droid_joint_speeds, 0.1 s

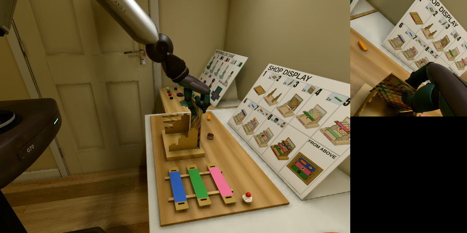R joints -46 37 -31 109 17 4 9, 559 157 140, 2 -3 -100, 100 0 2, 1, tips 15 40 124, 23 55 125, 6 55 125, -10 41 63, -21 40 57. Torso joints 670. Base. Camera 388 -365 392, 17 88 -45, 98 -19 0

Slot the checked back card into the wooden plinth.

[0.05, 0.04, 0.05, 0.00, 0.00, -0.05, -0.01, 1.00, 0.000, 0.000, 0.000, 0.000, 0.000, 0.000, 0.000, 0.000, 0.000, 0.000, 0.000, 0.000, 0.000, 0.000, 0.000, 0.000, 0.000, 0.000, 0.00]
